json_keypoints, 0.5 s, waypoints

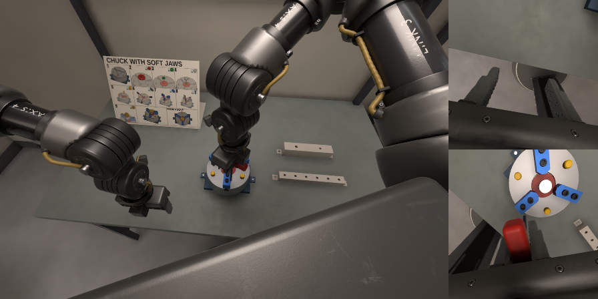R 365 -113 1038, 3 2 -100, 62 -78 0, 17. L 332 121 973, 0 0 -100, -38 -92 0, 69. Base. Head -17 56. Camera 118 -21 1511, 54 -17 -82, -30 -96 0
{"right": {"points": [360.4, -115.9, 1157.6, 353.0, -98.5, 1037.6, 376.1, -127.7, 1037.8]}, "left": {"points": [331.8, 121.3, 1092.9, 315.0, 79.7, 973.0, 349.3, 162.3, 972.9]}, "base": [0.0, 0.0, 0.000], "head": [-0.301, 0.970]}

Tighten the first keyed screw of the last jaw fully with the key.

{"right": {"points": [363.8, -117.6, 1158.5, 353.4, -114.7, 1038.6, 372.9, -110.5, 1038.6]}, "left": {"points": [331.5, 121.1, 1092.3, 315.5, 79.0, 972.4, 349.7, 161.6, 972.2]}}
